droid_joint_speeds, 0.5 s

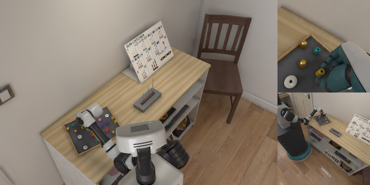R joints 44 -13 81 -7 -81 7, 652 -110 831, 0 14 -99, 100 -1 0, 10, tips 15 29 125, 15 65 126, 7 43 74, -10 40 66, -22 39 59. Torso joints 257. Base. Camera -230 302 2063, 49 -50 -72, -71 -70 0

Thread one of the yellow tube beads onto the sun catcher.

[-0.01, 0.00, -0.01, 0.00, 0.02, 0.00, 1.00, 0.001, 0.013, -0.005, 0.002, -0.013, -0.005, 0.000, 0.000, -0.004, 0.000, 0.000, -0.004, -0.001, 0.000, -0.004, 0.000, 0.000, 0.000, 0.000]
